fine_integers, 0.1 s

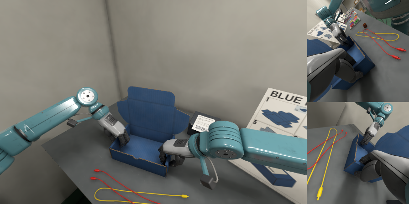R 479 -14 832, 3 6 -100, 47 88 6, 4, tips 13 49 121, 22 65 125, 4 71 124. L 537 200 833, 2 -1 -100, 21 98 0, 3, tips 12 -38 123, 17 -56 124, 3 -56 124. Base. Head 8 31. Camera 220 12 1243, 85 11 -52, 13 -99 0
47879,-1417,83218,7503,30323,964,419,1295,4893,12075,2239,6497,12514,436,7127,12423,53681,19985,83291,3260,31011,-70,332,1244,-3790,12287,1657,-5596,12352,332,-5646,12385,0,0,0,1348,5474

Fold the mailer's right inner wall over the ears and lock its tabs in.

47571,-3063,83113,6725,30562,867,33,1852,6992,10946,2028,4285,11708,428,6481,12211,52466,19172,82791,2572,31110,-64,0,1893,-6726,10881,1995,-3792,11542,465,-4705,11918,1,13,5,1343,5476
